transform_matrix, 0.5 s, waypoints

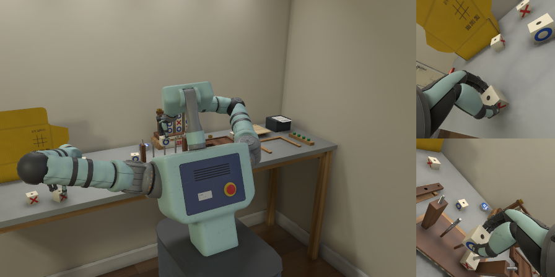R 547 -43 961, 1 0 -100, 100 1 1, 33, tips 12 15 105, 17 61 106, 3 61 105. L 459 441 836, -1 0 -100, -85 -53 1, 33, tips 13 -15 104, 18 -61 105, 4 -61 105. Base. Camera -930 544 1526, 82 -46 -34, -48 -88 2
right matrix: -0.005 1.000 0.006 0.547 1.000 0.005 -0.001 -0.043 -0.001 0.006 -1.000 0.961; gripper: 0.033; thumb: 0.012 0.015 0.105; index: 0.017 0.061 0.106; middle: 0.003 0.061 0.105
left matrix: 0.535 -0.845 -0.007 0.459 -0.845 -0.535 0.001 0.441 -0.004 0.005 -1.000 0.836; gripper: 0.033; thumb: 0.013 -0.015 0.104; index: 0.018 -0.061 0.105; middle: 0.004 -0.061 0.105
base: 0.000 0.000 0.000

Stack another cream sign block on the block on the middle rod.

right matrix: -0.008 1.000 0.002 0.547 1.000 0.008 -0.002 -0.043 -0.002 0.002 -1.000 0.900; gripper: 0.019; thumb: 0.013 0.027 0.103; index: 0.017 0.053 0.104; middle: 0.003 0.057 0.104
left matrix: 0.538 -0.843 -0.007 0.459 -0.843 -0.538 0.005 0.441 -0.008 0.003 -1.000 0.836; gripper: 0.019; thumb: 0.014 -0.027 0.102; index: 0.018 -0.053 0.103; middle: 0.004 -0.057 0.104
